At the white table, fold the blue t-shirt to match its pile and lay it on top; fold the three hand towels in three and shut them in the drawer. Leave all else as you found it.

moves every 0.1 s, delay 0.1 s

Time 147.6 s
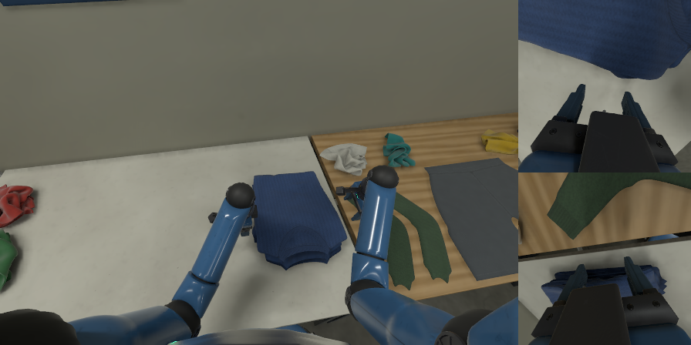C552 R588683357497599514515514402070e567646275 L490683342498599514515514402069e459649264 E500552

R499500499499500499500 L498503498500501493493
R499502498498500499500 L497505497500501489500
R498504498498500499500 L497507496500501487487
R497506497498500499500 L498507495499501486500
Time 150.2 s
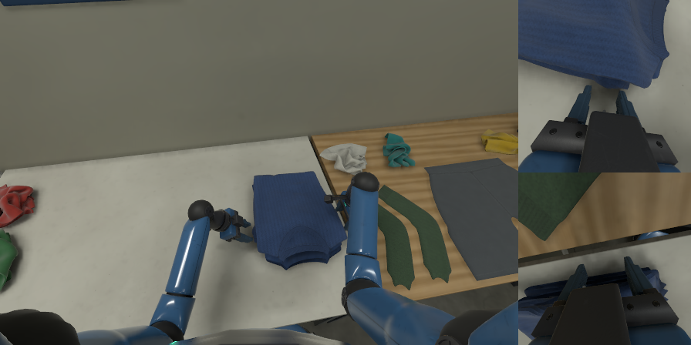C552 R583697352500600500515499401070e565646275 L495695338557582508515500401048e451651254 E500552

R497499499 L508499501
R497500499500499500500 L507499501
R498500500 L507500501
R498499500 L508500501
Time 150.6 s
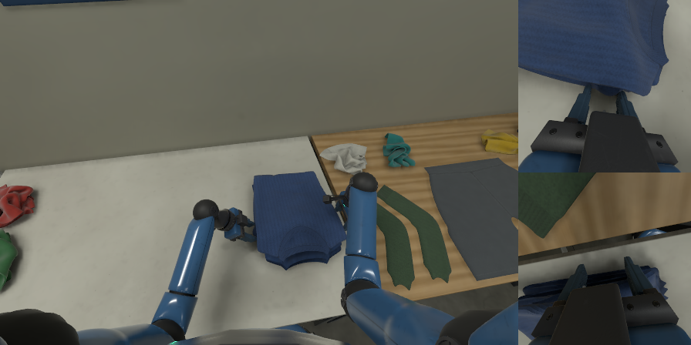C552 R582697352500600500515499401070e564646275 L499695339557582508515500401048e452650255 E500552

R497499500 L508500501
R497500499 L507500501
R498500499 L506500500
L504500500
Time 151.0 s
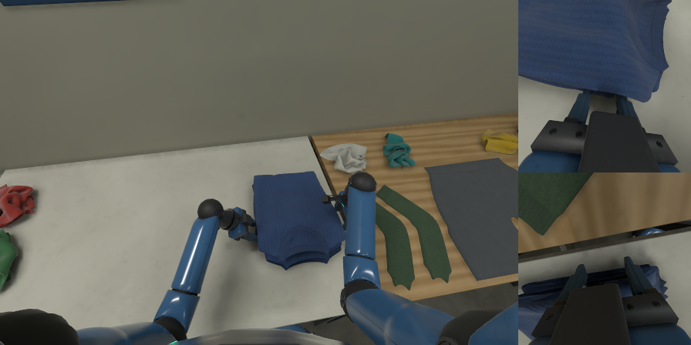C552 R581697352500600500515499401070e564646274 L502695339557582508515500401048e452650256 E500552

R499500500 L503500500
hold
hold
hold
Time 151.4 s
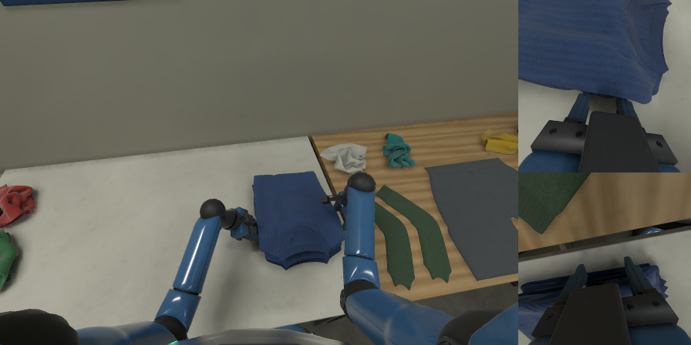C552 R581697352500600500516499401070e564646274 L503695339557582509515500401048e452650256 E500552

hold
R501499500500500503500 L500499500500500501500
R501499500499500506500 L501498500
R501499500499500509500 L501497501
R501498500498500511500 L501496501
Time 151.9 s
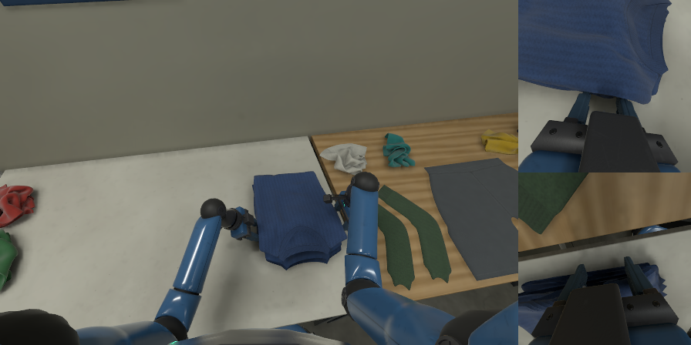C552 R581696352492600499516500401070e565646276 L503695339556582508515500401048e452650256 E500552

R500498500498500512500 L501495501
R499497499498500512500 L501496500
R498497499498501512500 L501497500
R497496500499501513500 L501498500
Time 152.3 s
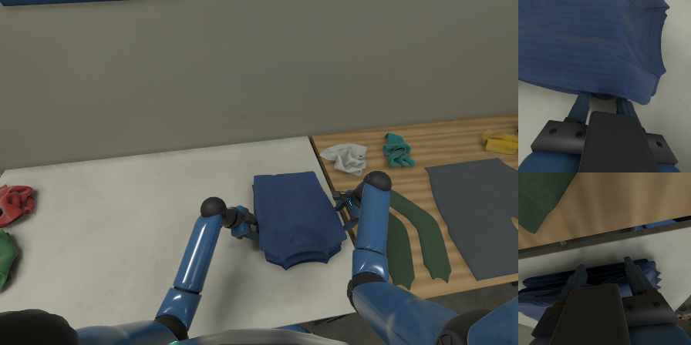C552 R580695352474596496515500401070e569644279 L503693339556582508515500401048e452650257 E500552

R495496499498500514500 L502499501
R494495499498500515500 L503499501
R492495499498500514500 L504499500
R492495499498500512500 L504499500
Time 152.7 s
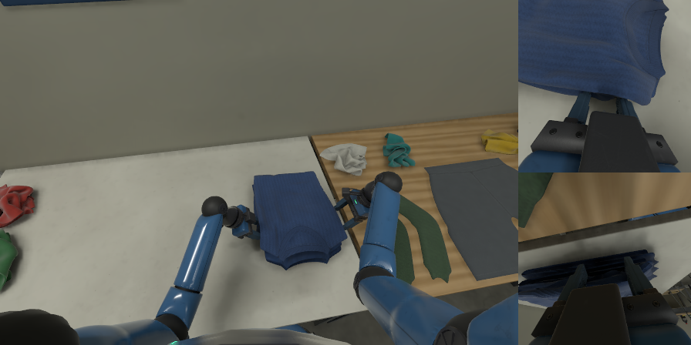C552 R578693351454588493515500401070e573642282 L505693340556582508515500401048e453650257 E500552

R492496498499500508500 L504499500
R492498498 L504500500
R492499498 L504500500
R492499499 L505500501
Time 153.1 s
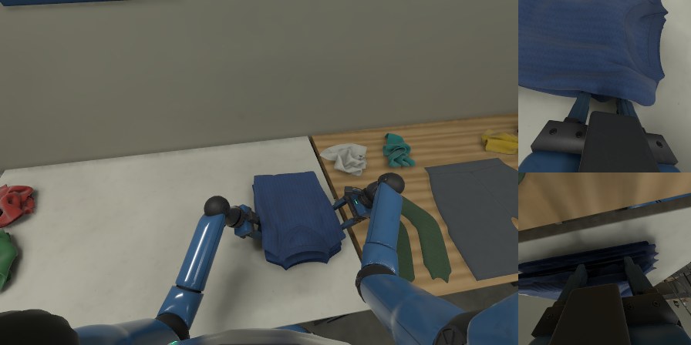C552 R574692351448585492515500401070e573642282 L506692340556582509515500401048e453650258 E500552

R492500499 L505500501
R492500499 L504500500
R494500499 L503499500
R496500499 L502499499
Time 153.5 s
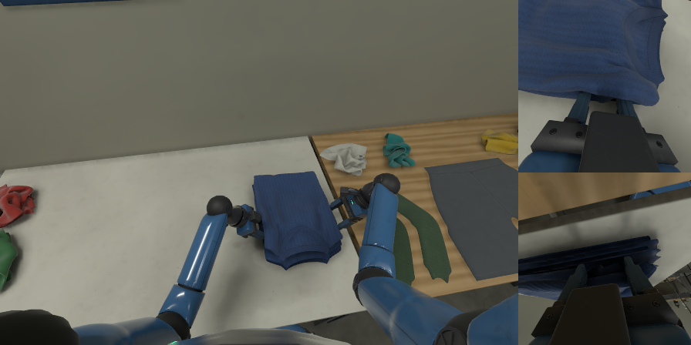C552 R571692350448585492515500401070e572643281 L508692340556582509515500401048e453650258 E500552

R498500497 L502500498
R500500495 L502500496
R501499494 L502500494
R500499492 L502500492
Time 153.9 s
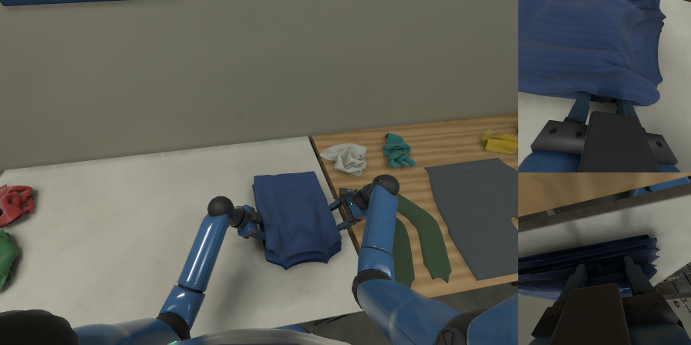C552 R571692348448585492515500401070e571644279 L509692339556582509515500401048e453650257 E500552

R500500491 L502500491
R501500492 L501500492
R501500494 L501500494
R501500496 L501500495
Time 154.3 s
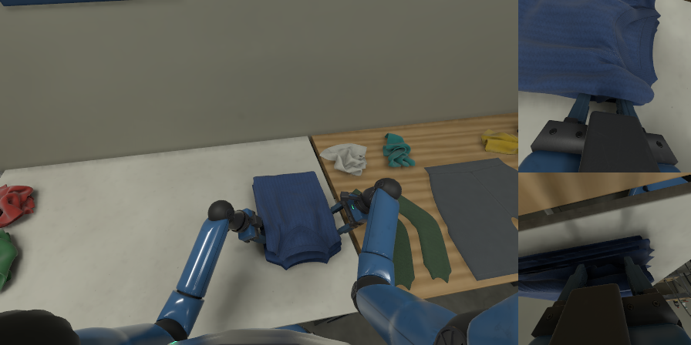C552 R571692345448585492515500401070e570645276 L509692336556582509515500401048e453651255 E500552

hold
hold
hold
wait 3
R504499500 L496500499
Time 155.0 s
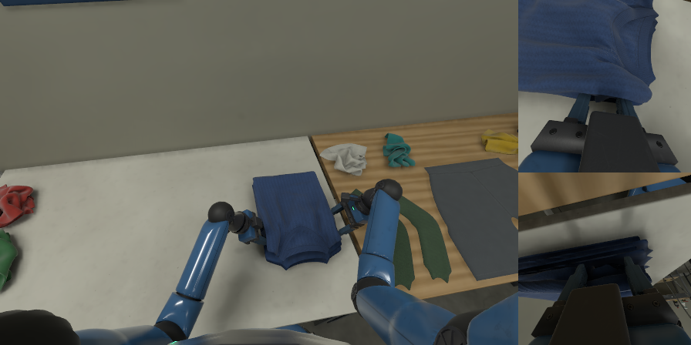C552 R571692345448585492515500401070e570645276 L509692335556582509515500401048e452651254 E500552

R509499501 L491499498
R514499502501500498500 L487499497500500499500
R517499502502499497500 L483499497
R517499502502499496500 L482499497
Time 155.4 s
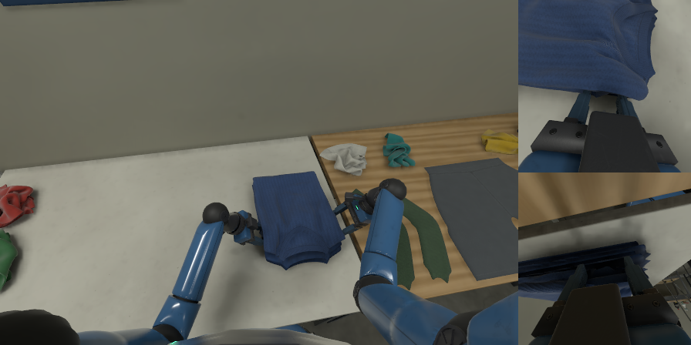C552 R577692346450586493515501401070e572644277 L504692334557582509515500401048e451651251 E500552

R516498502503500495500 L483498498
R515496503504501494500 L483496498500500502500
R514494502504501493500 L484494497500500503500
R512492501505500492500 L486492497499500504500
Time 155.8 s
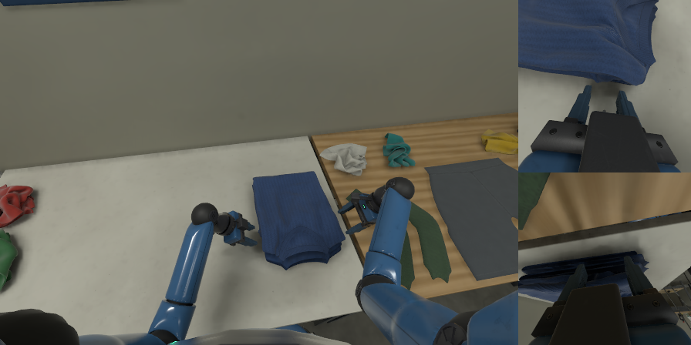C552 R584691347457590498515505401070e573645277 L496690333555583509515500401048e450651249 E500552

R510491501505500492500 L488491498499500505500
R507492501504501493500 L491492499499499504500
R504494501503501495500 L494495499500500503500
R502497500501500497500 L497498500500500502500
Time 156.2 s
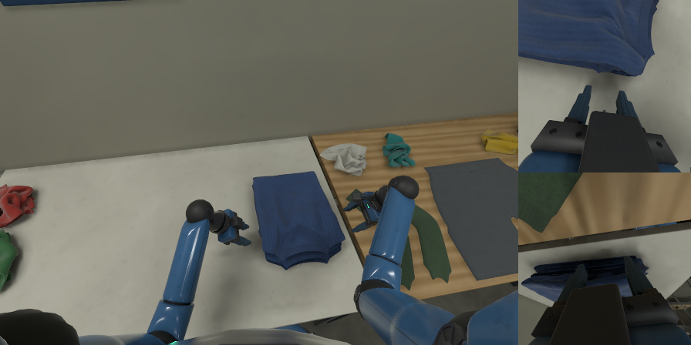C552 R587687347467594505515510402070e571646274 L492687332550586508515500401048e451651250 E500552

L499499500
hold
hold
R500498500502500498500 L498497498501499504500
R501495500504499496497 L495493496503497508504
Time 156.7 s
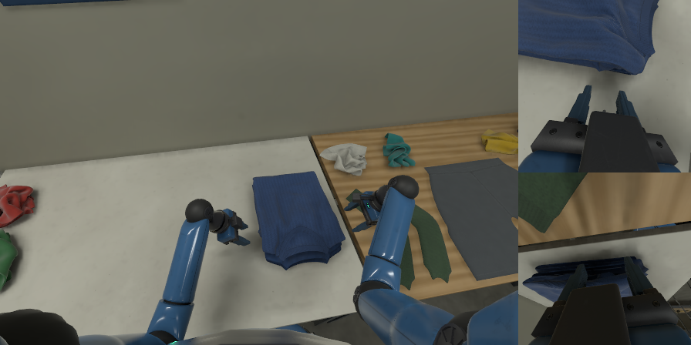C552 R587687347468595505516510402070e571646273 L492687332549587508516500401048e450651249 E500552

R502492499506497494500 L491490494504494511500
R503490498508496493500 L488487493505492514506
R502489498508495493497 L486486492506491515500
R502490498507495492497 L485487493506491515508
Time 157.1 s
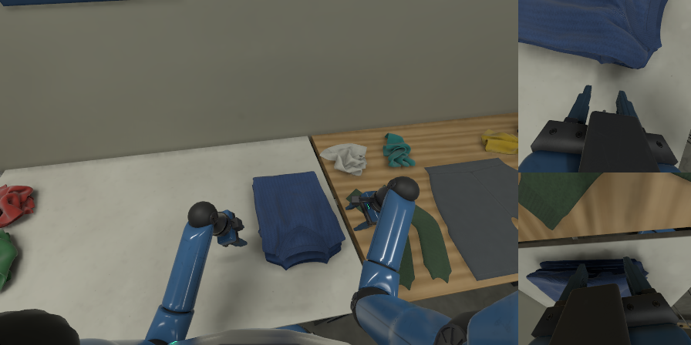C552 R588683347477596513521518404066e568648269 L488682330531593518524511404051e449651244 E500552

R502491497507494492500 L483487494505491513500
R502491497507494492500 L482488495505490512500
R503491497507494493500 L481490495505490510500
R503492495506493493497 L480491495504490508504
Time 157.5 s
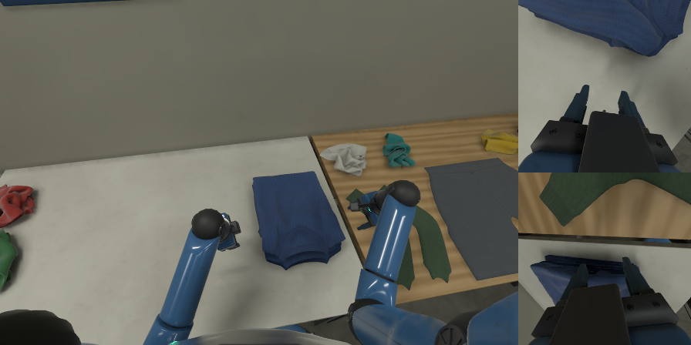C552 R589679346487597522532525409064e565649263 L480677327509595529535524410056e448651240 E500552

R502493495506493493500 L480492495503491507500
R502494495506493493500 L480494496502491505500
R502495495505493493500 L479496497501491502500
R502496495504492493500 L478498497501491500500
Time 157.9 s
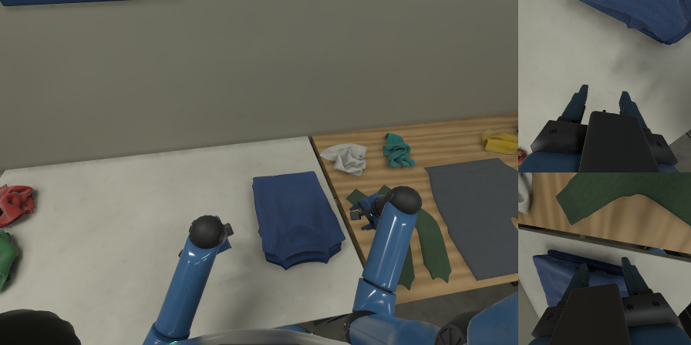C552 R590676344494595530545529416061e563650258 L471674325496594533545531416060e446650237 E500552

R501496494504491493500 L477499497501490499500
R500496492504491493500 L475499498502490499500
R500497491504490493500 L473498499502489498500
R500497491504490493500 L472499499502488498500
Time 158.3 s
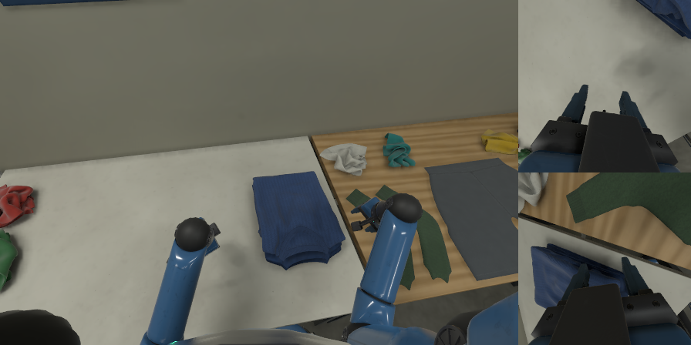C552 R590675340500594535559529425061e560651252 L460673324493594535558532425060e447650232 E500552

R499497490503489493500 L470499500503488498500
R499496490503488492500 L468499500504488498500
R498497488503488492500 L466499501504487497500
R497498487503487492500 L465499502504486497500
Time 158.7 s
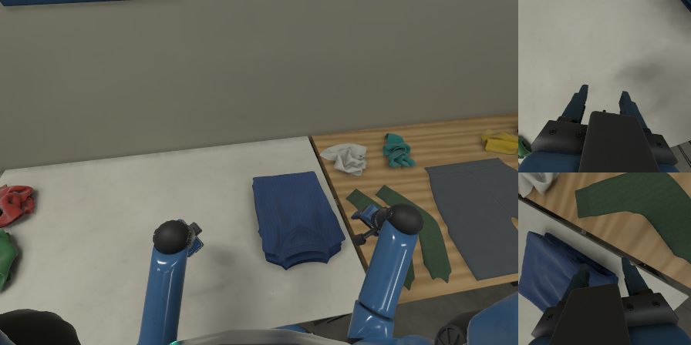C552 R590673336504591541574524438061e557651244 L447673324490592537572533439060e450649228 E500552

R497498487503487492500 L463499502505486497500
R498498488502487492500 L463499502505486497500
R498499488501487493500 L465499503505486497500
R497499489501489494500 L469499504505488497500
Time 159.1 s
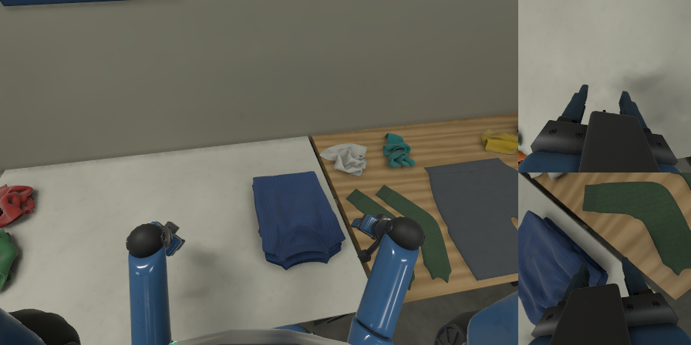C552 R589672331506589545588517455061e553650237 L431672325487590541585532458060e454649228 E500552

R498500492501492495500 L476500503503491498500
R499500494500494497500 L483500502502494499500
R499500497500497498500 L491499501502496500500
hold
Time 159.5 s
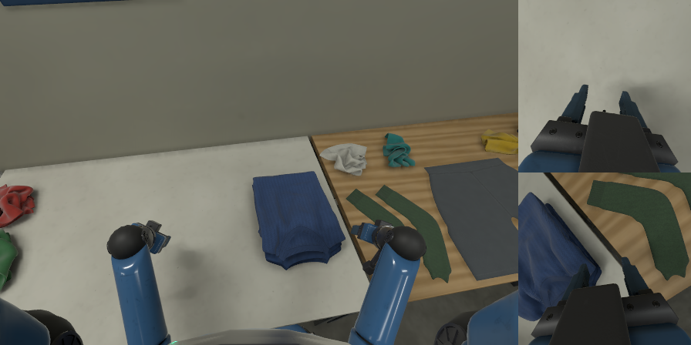C552 R588672327506588546593511466061e551650233 L421672326485589544590531470060e456649230 E500552

L501500500500500500500
L501500500
hold
B499502500
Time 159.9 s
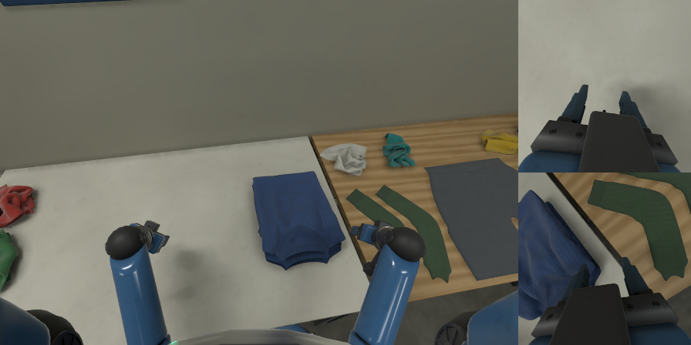C552 R588672327507588547593511466061e551650233 L421672326484588544591531471060e456649230 E500552

B498505501
R500499499 B497508501
B496511501
B494514501
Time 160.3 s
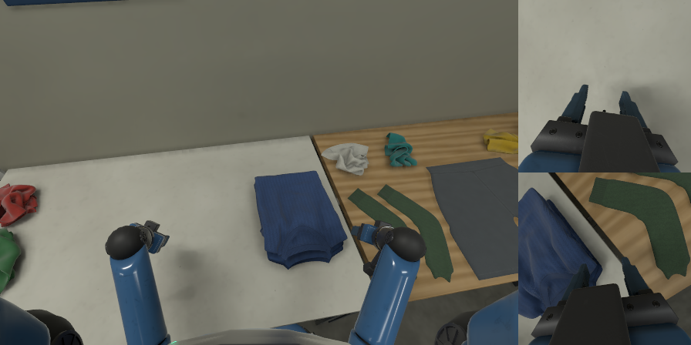C552 R588672327507588547593511466061e551650233 L421672326484588544590531471060e455649230 E500552

B493517502
B492520503
B491523503
B489526503
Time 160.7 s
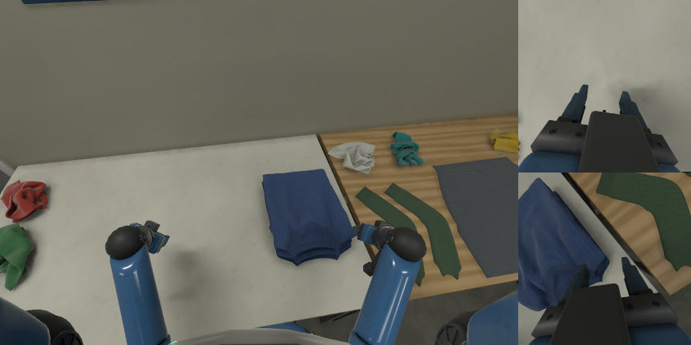C552 R588672327507588547593511466061e551650233 L421672326484588544590531471060e455649230 E500552

B488529503
B487531504
B486534504
B485536504
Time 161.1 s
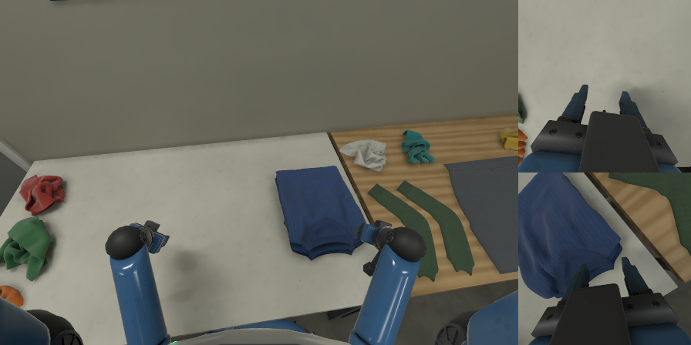C552 R588672327507588547593511466061e551650233 L421672326484588544590531471060e456649230 E500552

B485538504
B484540505
B483542505
B482544505
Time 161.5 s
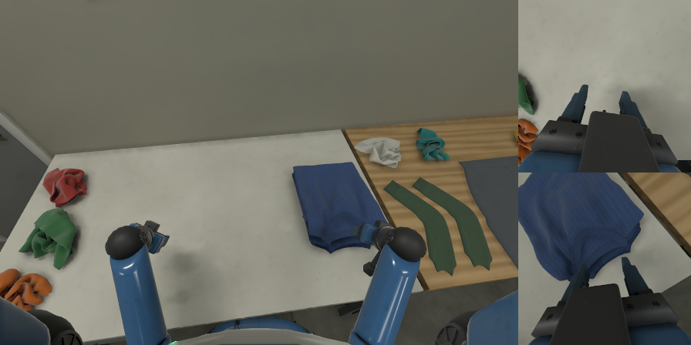C552 R588672327507588547593511466061e551650233 L421672326484588544590531471060e456649230 E500552

B481545506
B480547506
B480548506
B480548506
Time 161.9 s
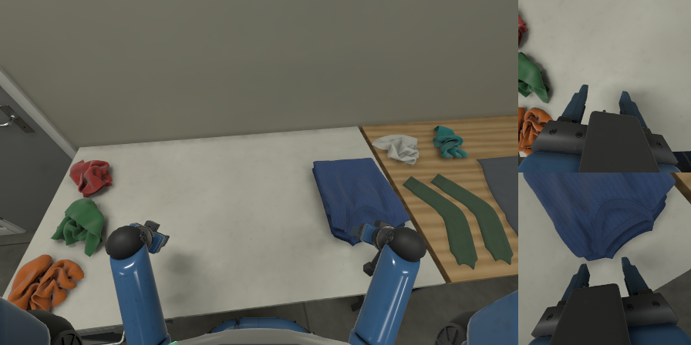C552 R588672327507588547593511466061e551650233 L421672326484588544590531471060e456649230 E500552

B480549506
B480550505
B479550506
B479550506
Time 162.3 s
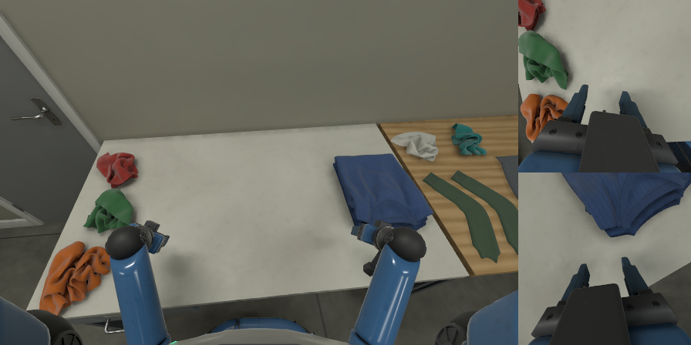C552 R588672327507588547593511466061e551650233 L421672326484588544591531471060e456649230 E500552

B479550506
B480550506
B480549506
B480549506
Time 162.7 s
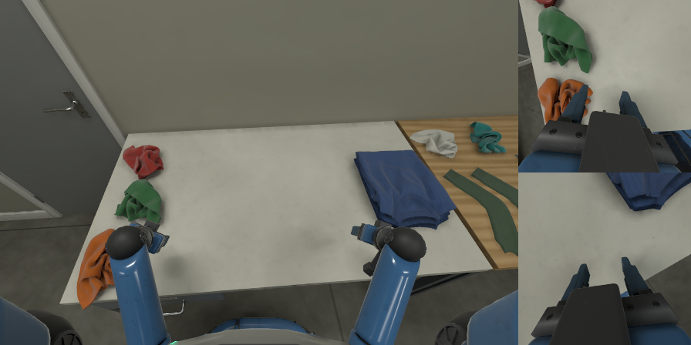C552 R588672327507588547593511466061e551650233 L421672326484588544591531471060e456649230 E500552

B480548506
B481547505
B481545505
B482543505
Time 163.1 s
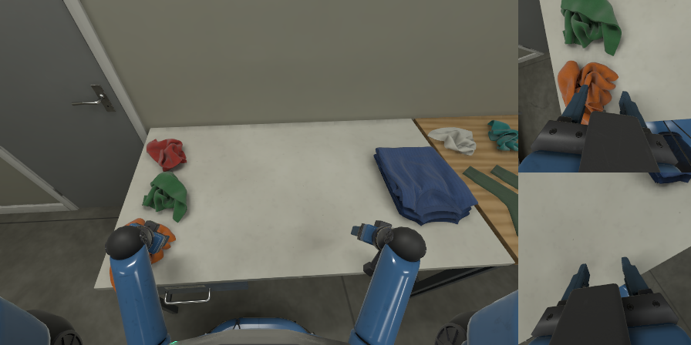C552 R588672327507588547593511466061e551650233 L421672326484588544591531471060e456649230 E500552

B483541505
B484540505
B484539505
B485536504
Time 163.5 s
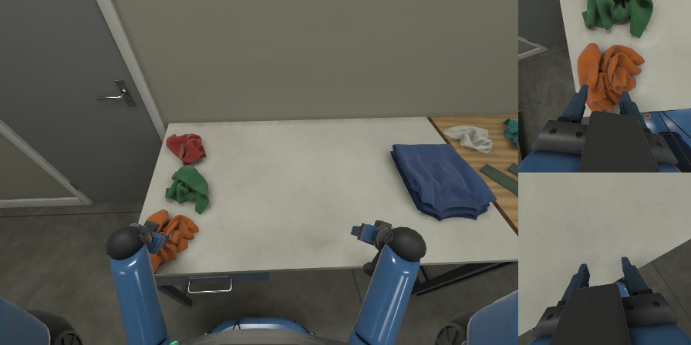C552 R588672327507588547593511466061e551650233 L421672326484588544591531471060e456649230 E500552

B486533504
B487531504
B488529503
B490526503
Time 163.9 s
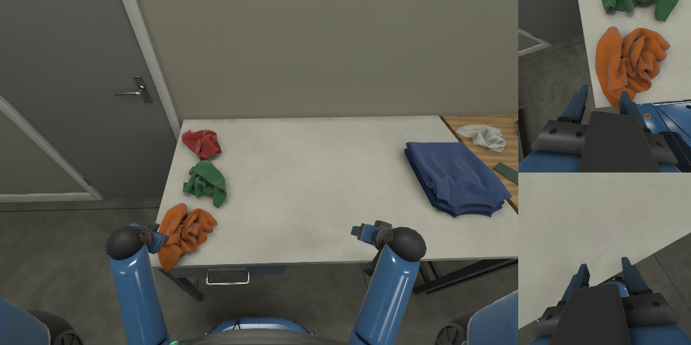C552 R588672327507588547593511466061e551650233 L421672326484588544591531471060e456649230 E500552

B491523503
B492520502
B493517502
B494514502
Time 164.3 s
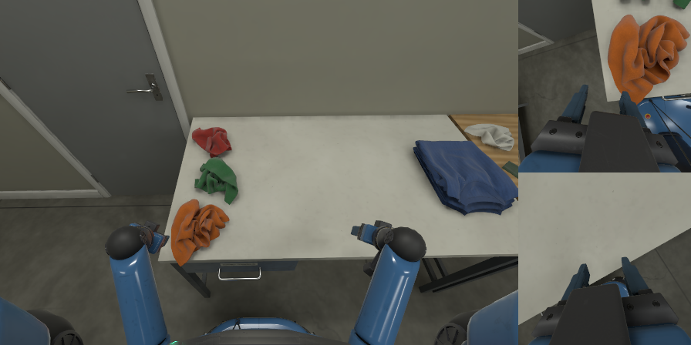C552 R589672327507588547593511466061e552650233 L421672326484588544591531471060e456649230 E500552

B495511501
B497508501
B499505501
hold
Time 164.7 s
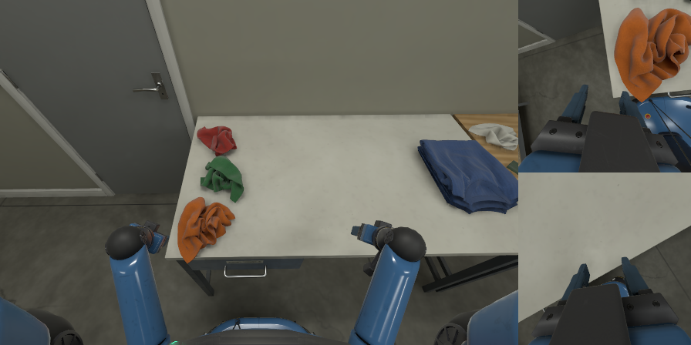C552 R588672327507588547593511466061e551650234 L421672326484588544591531471060e456649231 E500552

hold
hold
hold
hold
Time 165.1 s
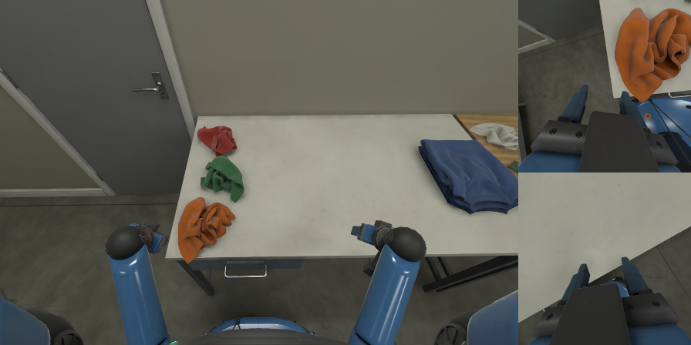C552 R588672327507588547593511466061e551650233 L421672326484588544590531471060e456649230 E500552

hold
hold
hold
hold
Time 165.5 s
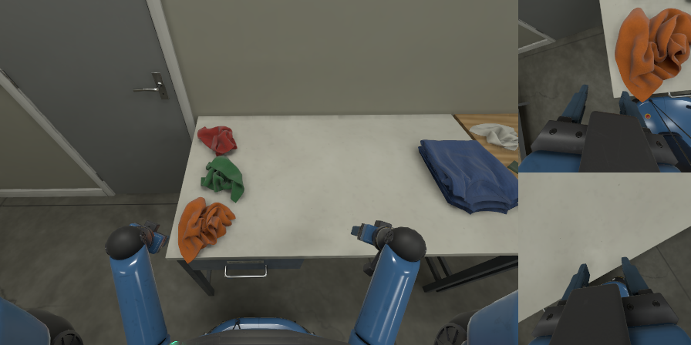C552 R588672327507588547593511466061e551650233 L421672326484588544591531471060e456649230 E500552

B498500500
B488500500
B473500500
B459499500
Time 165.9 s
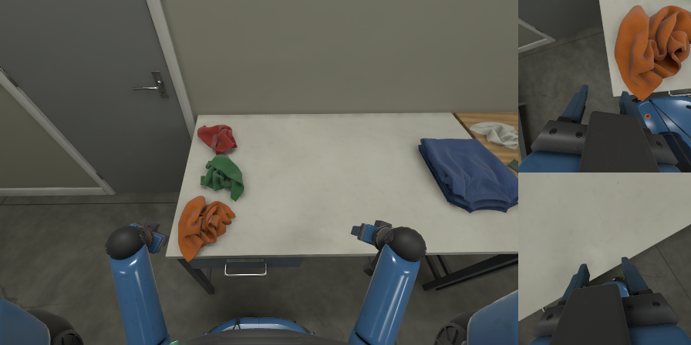C553 R588673326507589546593510466061e551650230 L421673325484589543591531470060e456649227 E500552

B451499500
B448499500
B452500500
B462500500
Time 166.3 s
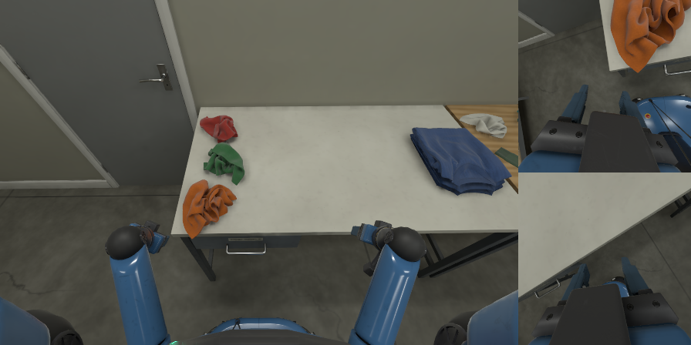C552 R588672328507588547593511466061e551650236 L421672327484588545590531471060e456650232 E500552

B478500500
hold
hold
hold
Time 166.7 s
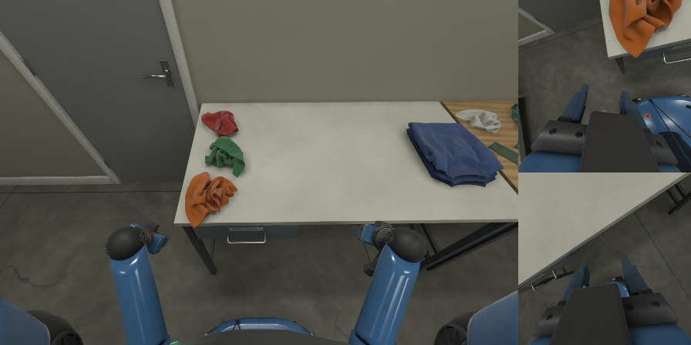C552 R588672327507588547593511466061e551650233 L421672326484588544591531471060e456649230 E500552

hold
hold
hold
hold
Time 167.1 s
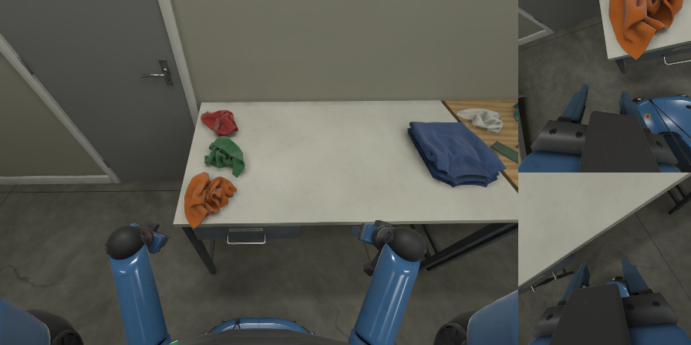C552 R588672327507588547593511466061e551650234 L421672326484588544591531471060e456649231 E500552

hold
hold
hold
L503503500502503501500
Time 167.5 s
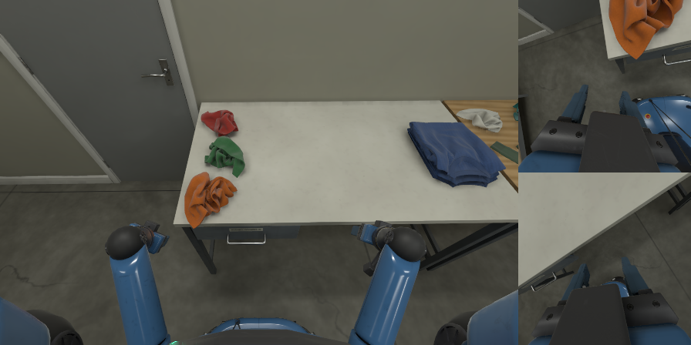C552 R588672327507588546593511466061e551650233 L421672326484588544591531471060e456649230 E500552

L506506500505505502496
L510510501507508504500
L512513503509510505493
L513515504509511505500
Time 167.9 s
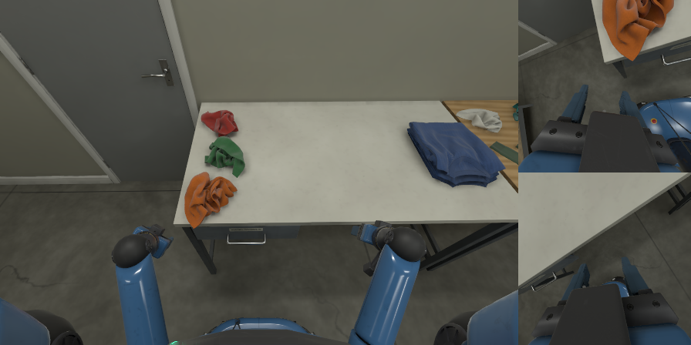C552 R588672327507588547593511466061e551650234 L425677327485583554585539464053e458647222 E500552

L513515505509511506497
L512514504509510507500
L512514504508510507497
L512513504507509508500
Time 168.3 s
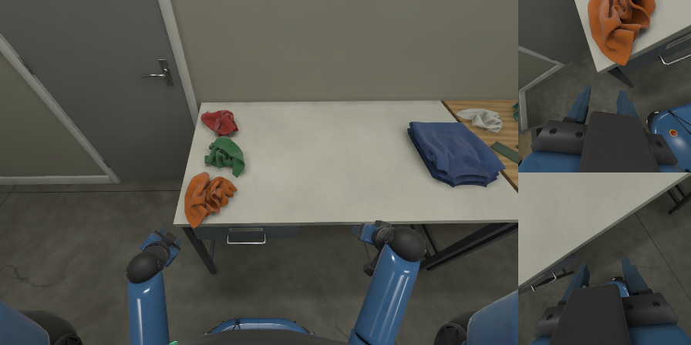C552 R588672327507588547593511466061e551650233 L430683329487574566574552457047e459644213 E500552

L511513505507508508500
L510514505506508509500
L510514505504508510496
L510513505504507511500
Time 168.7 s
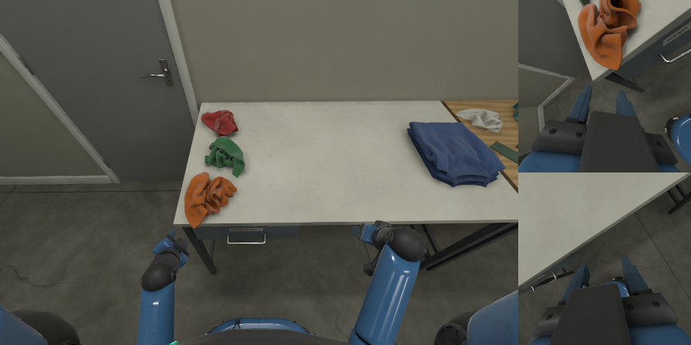C552 R588672327507588547593511466061e551650233 L435689331486566574560565453043e456643209 E500552

L510513506504506511500
L510513507504505511500
L509512508505505512496
L509511509505506513500
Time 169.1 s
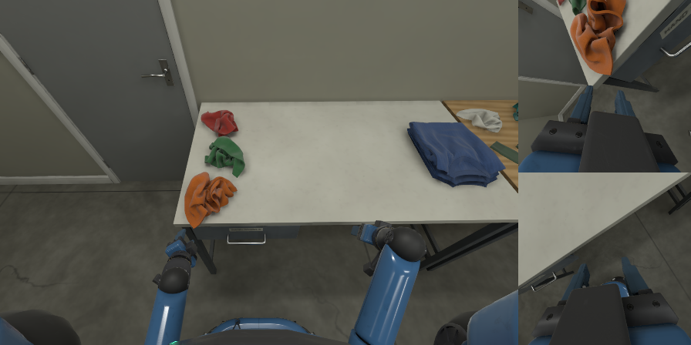C552 R588672327507588547593511466061e551650233 L439695334481558579543577454039e450643210 E500552

L508511510505506513500
L506512511506505512500
L504512512506505512500
L502510514504505511500
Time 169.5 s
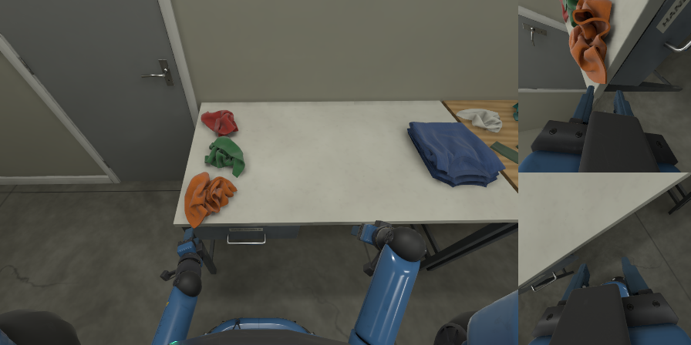C552 R588672327507588547593511466061e551650233 L442700339478547585523588458039e446645215 E500552

L499509514503504510497
L498507512503503507497
L498505509502502505497
L499502505500501503497
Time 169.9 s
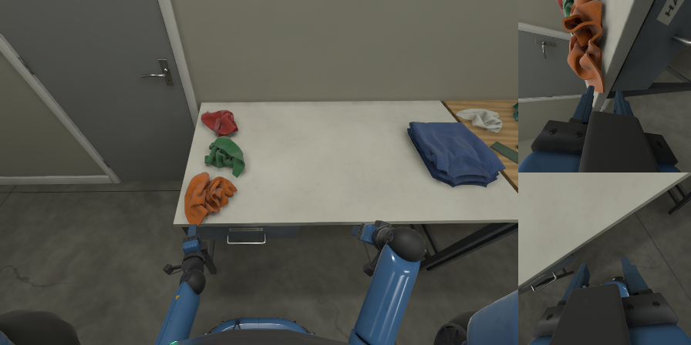C552 R588672327507588547593511466061e551650233 L441704345477541588511591461038e447647220 E500552

hold
L500500500500500500500
hold
hold
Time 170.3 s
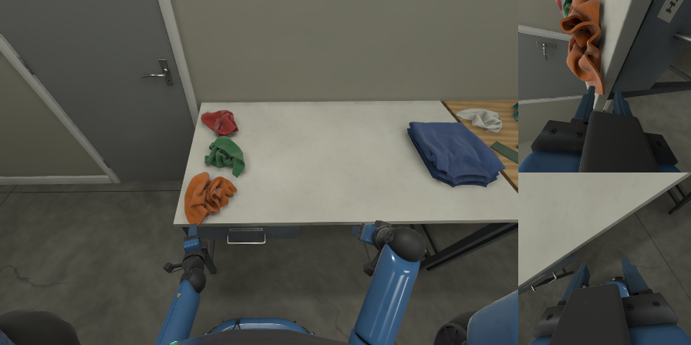C552 R588672327507588547593511466061e551650233 L441704345477541588510591460036e447647221 E500552

hold
L498498505
L496497511501500500500
L496498512
L497497511
